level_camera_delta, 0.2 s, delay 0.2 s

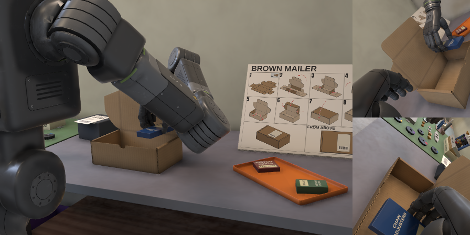R -75 311 1218, 2 100 3, -83 0 56, 47, tips 15 15 124, 21 77 125, 4 77 125, -13 76 121, -27 82 109. L -382 250 1280, 36 93 11, -89 38 -27, 80, tips 14 1 124, 21 -94 125, 4 -94 125, -13 -94 122, -28 -96 107. Base. Camera 427, -1 22 97, 100 4 0

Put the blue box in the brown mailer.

R432505550502488499485t500515498i500492499m500496499r500498500l500500500 L500500500t500500500i500500500m500500500r500500500l501500500
